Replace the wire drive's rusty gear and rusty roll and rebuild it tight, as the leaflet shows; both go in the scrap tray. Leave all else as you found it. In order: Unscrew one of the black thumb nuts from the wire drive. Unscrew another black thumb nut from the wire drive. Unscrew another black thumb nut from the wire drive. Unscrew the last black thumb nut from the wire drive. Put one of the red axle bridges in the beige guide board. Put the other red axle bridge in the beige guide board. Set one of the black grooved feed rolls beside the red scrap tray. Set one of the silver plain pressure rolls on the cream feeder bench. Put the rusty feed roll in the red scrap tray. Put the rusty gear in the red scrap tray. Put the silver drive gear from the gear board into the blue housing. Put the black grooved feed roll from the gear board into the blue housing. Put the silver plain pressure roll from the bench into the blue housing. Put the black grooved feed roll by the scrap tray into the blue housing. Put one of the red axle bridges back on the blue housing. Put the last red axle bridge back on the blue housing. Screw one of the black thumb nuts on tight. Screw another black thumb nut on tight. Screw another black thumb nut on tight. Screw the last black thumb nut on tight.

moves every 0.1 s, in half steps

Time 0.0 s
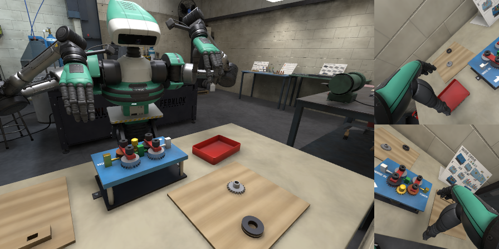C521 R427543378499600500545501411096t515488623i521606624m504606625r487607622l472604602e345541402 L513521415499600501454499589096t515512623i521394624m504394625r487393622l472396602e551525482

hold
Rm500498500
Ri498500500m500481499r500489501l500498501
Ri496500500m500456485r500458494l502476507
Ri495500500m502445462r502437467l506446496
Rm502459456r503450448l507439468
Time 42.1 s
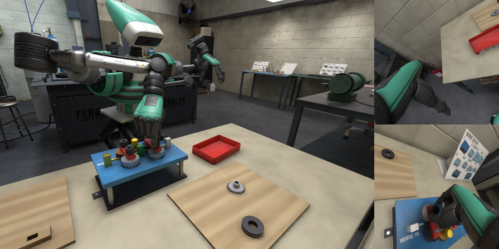C521 R477563370499600501503501400009t515530624i515563625m506545564r490542556l478542552e392507385 L533534503500600500417500556096t515512623i521394624m504394625r487393622l472396602e521523594

R498500502500388498500
R498498502502388498500
R498500502502388498500
R498500502502392498500
R498500502502396498500
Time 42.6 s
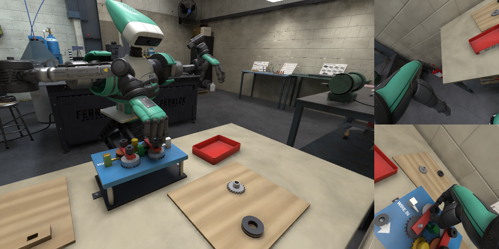C521 R477563370499600500582501442009t515531624i515563625m506545563r490542556l478542552e372521389 L533534503500600500417500556096t515512623i521394624m504394625r487393622l472396602e521523594

R498500500502398498500
R498500500502398500500
R498498500502396500500
R498500500502392500500
R500500500504388500500
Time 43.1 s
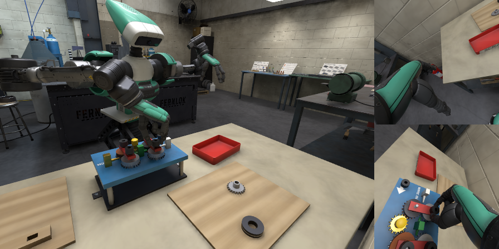C521 R477563370500600498591500542009t515531624i515563625m506545563r490542556l478542552e379519386 L534534503500600500417500555096t515512623i521394624m504394625r487393622l472396602e521523594

R500498500504388500500e598468479
R500498500502388500500
R500498500500388502500
R500498500500388502500e614484497
R500500500500388502500
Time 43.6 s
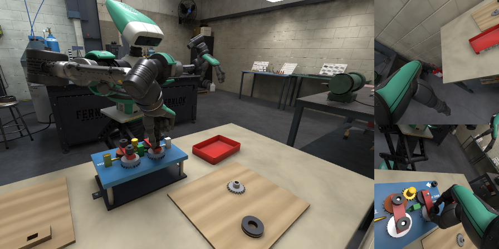C521 R477563370502600500510500599009t515530624i515563625m506545563r490542556l478542552e405513383 L533534503500600500417500555096t515512623i521394624m504394625r487393622l472396602e521523594

R500498500500388502500e596484513
R500498500500388502500e583472519
R500498500500416502500e556470518
R500498500498460502500t503517495m500500499r499501500l500500499
hold
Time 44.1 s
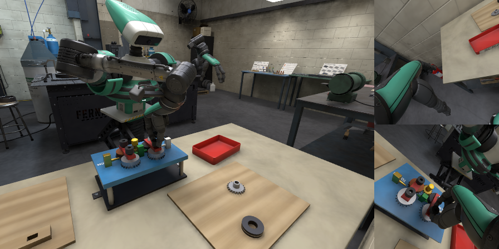C521 R477563370502600501436500577009t515530624i515563625m506545563r490542556l478542551e422508387 L534534503500600500417500556096t515512623i521394624m504394625r487393622l472396602e521523594

hold
R500498500500502502500t501517495
R500500500500508502500t501508498i502491498
R500500500500520500500t500499500i500501500
R498500500500554500500e471500493 Le500500502
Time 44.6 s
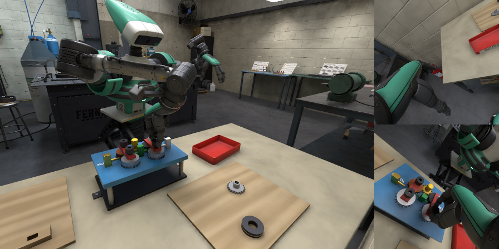C521 R477563370501600501442500581010t516529624i516564626m506545563r490543556l478542551e421508386 L533534503500600500417500556096t515512623i521394624m504394625r487393622l472396602e521523594

R498500500500588500500t500498500i499501500
R498500498500606500500t501498500i500502500
R498498500500612498500t501497500i500503500
R498498500500612498500i500503500
R498496500502612498500i500503500m500500501r500499501l500500501
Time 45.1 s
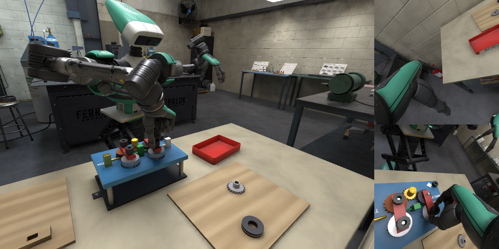C521 R477563370500600499529501596016t516525624i515567626m506545563r490543556l478542551e401511383 L533534503500600500417500556096t515512623i521394624m504394625r487393622l472396602e521523594

R500496502502612498500t499499500m500499505r501498503l501498503
R500498502500612498500m500499506r500498506l501498505
R500498502500610498500m500500506r500499506l501499503
R500498502500606498500m500501504r500500503l500500502
R500498502500604498500m500501503r500500502l500500502
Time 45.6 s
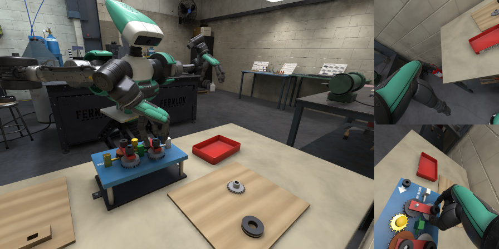C521 R477563370499600500596501527017t515525624i515570626m506544570r490541562l478540555e376519387 L533534503500600500417500556096t515512623i521394624m504394625r487393622l472396602e521523594

R500498502498602498500m500500502r500500502
R502498502498602498500m500500502
R502498502498602498500r500500502l500500502
R500498500498604500500m500500502r500500502
R500500500498606500500
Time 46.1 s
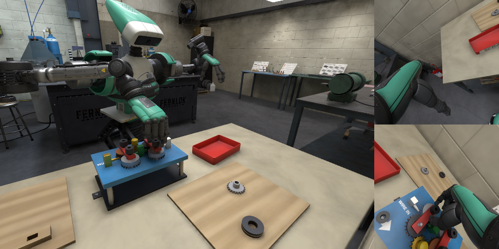C521 R477563370500600501584501446018t515525624i515570626m507544572r490541565l478539558e373521388 L533534503500600500417500556096t515512623i521394624m504394625r487393622l472396602e521523594

R502500500498610500500l501500501e568452480
R502498500498612500500m500499501
R502496498498612502500e603442484
R500500502500610504500e608448492
R500498500498610504500e609450502
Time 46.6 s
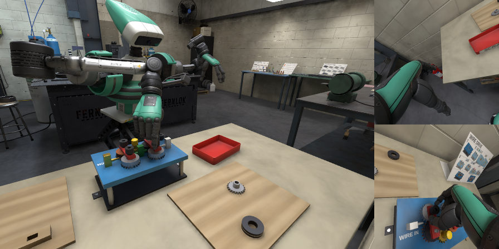C521 R477563370501600502489502401017t515525624i515570626m507543574r490541566l479539559e395508384 L533534503500600500417500555096t515512623i521394624m504394625r487393622l472396602e521523594

R500498500498612504500
R500498500500612502500e594482510
R500500502500612502500e584484515
R500500502500586504500e562484515
R500498502500542502500
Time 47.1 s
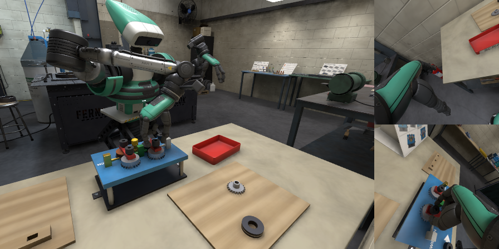C521 R477563371500600501412501452017t515525624i515570626m507543574r490541566l479539559e417502387 L534534503500600500417500555096t515512623i521394624m504394625r487393622l472396602e521523594

hold
hold
hold
Rt500504500i500494500
hold
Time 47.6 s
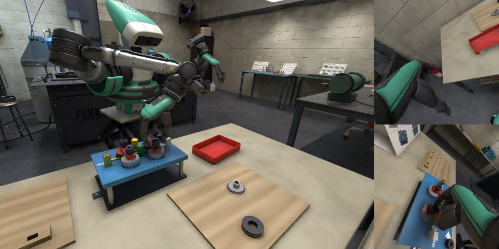C521 R477563371500600501410501456016t515525624i515569626m507543574r490541566l479539559e418502387 L533534503500600500417500556096t515512623i521394624m504394625r487393622l472396602e521523594

Rt500504500i500494500
Rt500504500i500496500
Ri500499499
Rt500503499i501494498
Rt501510497i502486496m500500498r500500498l500500498
Rt501517494i503480493m500500497r500500497
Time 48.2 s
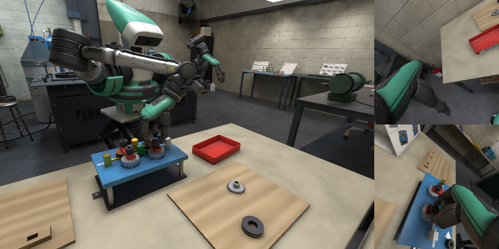C521 R477563371500600501410501456009t515530624i515563625m507543573r490541565l479539558e418502387 L533534503500600500417500556096t515512623i521394624m504394625r487393622l472396602e521523594

Rt501518494i503479493m500500497l501500497
Rt502519494m500500497r500500497
Rm500500497r500500497l501501498
Rm500500497l500500498
Rm500500497r500500497l500500498
R500498500500476500500
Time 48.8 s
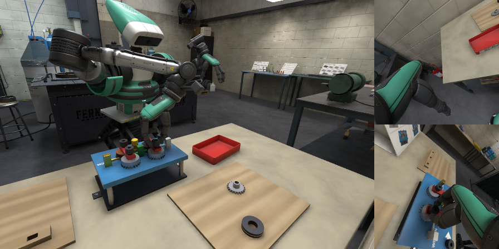C521 R477563370500600501410500456008t515530624i515563625m507544568r490540561l479540554e418502387 L533534503500600500417500556096t515512623i521394624m504394625r487393622l472396602e521523594

R500498500500432500500m500500497r500501497l500501498
R498498500500400500500e431496492
R498498500500390500500t502518494m500500497r500501498l500501498
R500498500500390500500
R500500502500388500500m500501498r500501498l500501499
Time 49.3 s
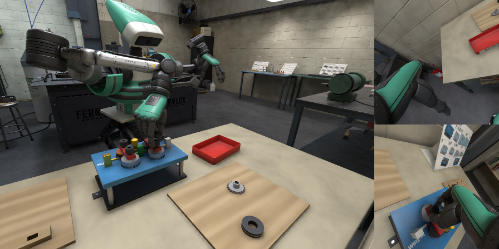C521 R477563370499600501463501407008t516530624i515562625m507544564r490541557l478541552e400504385 L533534503500600500417500556096t515512623i521394624m504394625r487393622l472396602e521523594

R500500502500388498500
R500498502500388498500
R500498502500388500500
R500498502500388500500
R498498502502390500500
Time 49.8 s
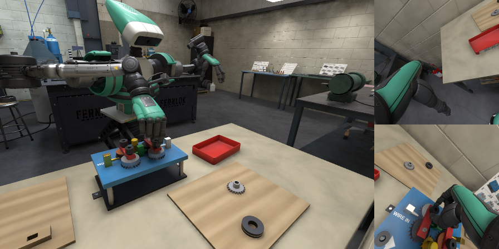C521 R477563370499600500568501427008t516530624i515563626m507545563r490542556l478542551e375519387 L533534503500600500417500556096t515512623i521394624m504394625r487393622l472396602e521523594

R498500502502394498500
R498500502502398498500
R498498502502398500500t500517494r499501500
R498498502502398500500
R498500502504394500500
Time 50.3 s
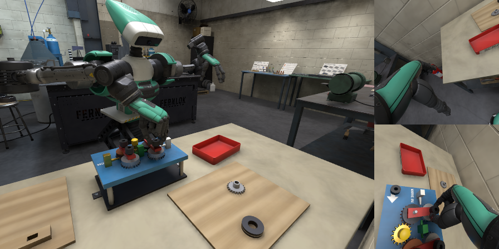C521 R477563370500600498600500504008t516531624i515563626m507545563r490543556l478542551e374521388 L533534503500600500417500555096t515512623i521394624m504394625r487393622l472396602e521523594

R498498500504390502500
R498498500502386502500e592464478
R500498502502386500500
R498498502502388502500
R498498500500388502500e612482493
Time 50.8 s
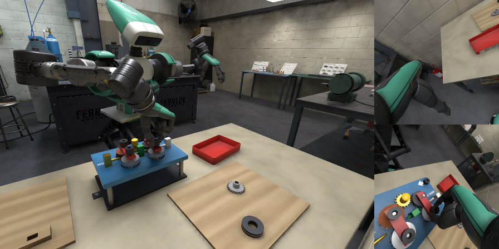C521 R477563370502600500549499587008t516531624i515563626m507545563r490543556l478542551e397514383 L534534503500600500417500556096t515512623i521394624m504394625r487393622l472396602e521523594

R498498500500388502500
R500498500500388502500e598482513
R500498500500388500500
R498498500498398500500e567470521 Le500500500
R498498500498438502500
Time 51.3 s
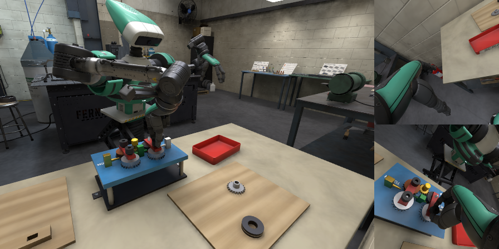C521 R477563370502600501444500583009t515530624i515563626m507545563r490543556l478542551e420509386 L534534503500600500417500556096t515512623i521394624m504394625r487393622l472396602e521523594

R498496500498478502500
hold
hold
R500498500500508500500t500513496i502486495
R500498500500520500500t500504499i501496499
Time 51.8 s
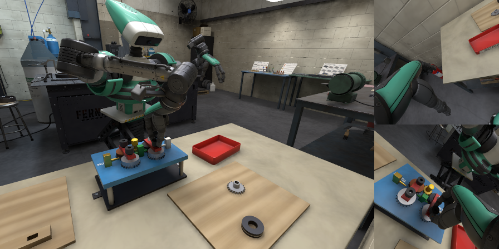C521 R477563370500600501437499578009t515530624i515563626m507545563r490543556l478542551e422508387 L533534503500600500417500556096t515512623i521394624m504394625r487393622l472396602e521523594

R498498500500554498500t500499500i500501500e473500493
R498498500500590498500t501499500i500501500
R498498500500608500500t501498500i500501500
R498500500500612500500t501498500i500502500
R500500500500612498500t500496500i499505500m500500502r500499502l500499501
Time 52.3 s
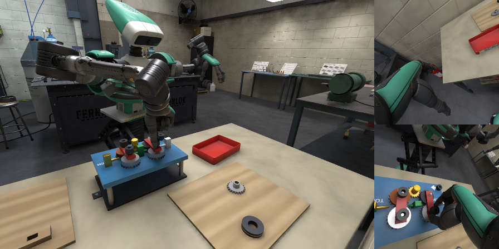C521 R477563370500600500509500600013t515527624i515566626m507545563r490543556l478542551e407510384 L533534503500600500417500556096t515512623i521394624m504394625r487393622l472396602e520523594

R500498500500612498500i500505499m500499506l501498503
R500498500502612498500i500503499m500498507r500498506l501497504
R500498502500612498500m499499507r500499504l501499505
R498498502500610498500m499500505
R500498502500606496500t500500501i500499501r500500502l500500502
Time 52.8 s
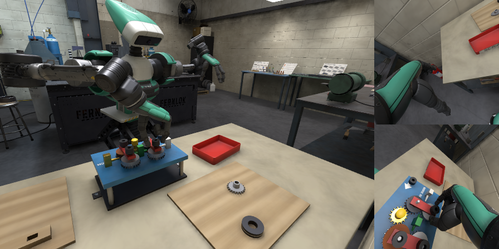C521 R477563370499600500589501545018t515524624i515570625m506543572r490541562l479539557e380517386 L533534503500600500417500556096t515512623i521394624m504394625r487393622l472396602e520523594

R500498502500604496500m500500502r500500502l500500502
R500498502500602498500i500499500r500500502
R502498502500602498500r500500502l500500502
R502498502498602500500m500501501r500500502
R502500502498604500500
